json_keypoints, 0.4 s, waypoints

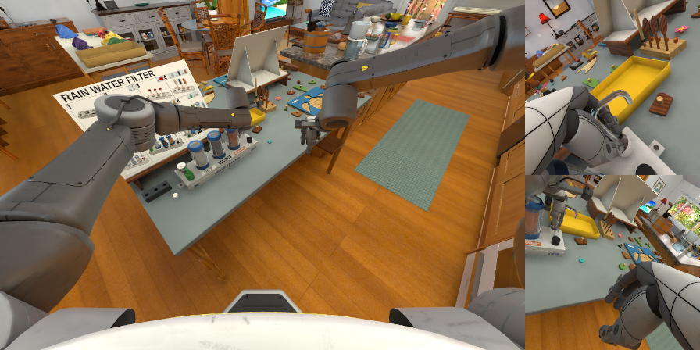R 618 -162 173, 0 0 -100, 100 0 0, 34, tips 14 26 134, 26 76 135, 7 75 135, -11 43 71. L 842 103 81, 4 -10 -99, -89 -46 1, 8, tips 17 -38 134, 26 -63 135, 7 -61 133, -11 -45 64. Base. Head 0 50. Camera 132 -1 593, 64 0 -77, 0 -100 0
{"right": {"points": [618.0, -161.6, 292.9, 591.2, -161.8, 172.9, 645.0, -162.0, 172.9], "thumb": [14.4, 25.6, 134.3], "index": [26.2, 75.8, 135.5], "middle": [6.5, 75.5, 135.3], "ring": [-10.8, 43.4, 71.0]}, "left": {"points": [837.0, 114.9, 200.5, 829.6, 97.0, 81.2, 854.3, 109.8, 81.0], "thumb": [16.5, -37.9, 133.7], "index": [25.6, -63.1, 135.2], "middle": [6.9, -60.7, 133.5], "ring": [-10.9, -44.7, 64.2]}, "base": [0.0, 0.0, 0.000], "head": [-0.001, 0.874]}

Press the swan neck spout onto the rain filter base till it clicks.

{"right": {"points": [619.1, -161.7, 292.3, 592.1, -162.1, 172.3, 646.0, -162.3, 172.3], "thumb": [14.6, 25.0, 134.6], "ring": [-10.8, 43.3, 70.4]}, "left": {"points": [837.1, 114.5, 201.4, 813.5, 88.1, 82.6, 869.0, 116.9, 81.6], "thumb": [13.6, -21.7, 133.7], "index": [25.6, -79.8, 135.1], "middle": [6.9, -79.5, 134.7], "ring": [-10.9, -43.3, 71.0]}, "base": [-0.1, 0.0, 0.000]}
